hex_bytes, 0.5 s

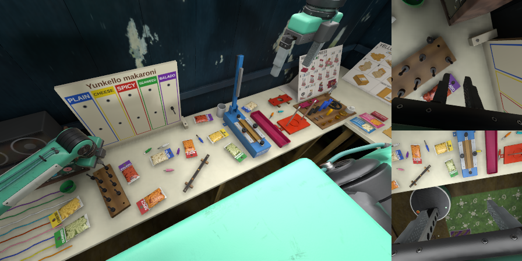R 268 226 415, 0 100 0, 90 0 44, 110. L -401 616 345, -13 95 27, 8 -26 96, 26. Base. Camera 746, 1 78 63, 100 -1 0

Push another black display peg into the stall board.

800800800800800800000A915AF928AE06B757BC2E800800800
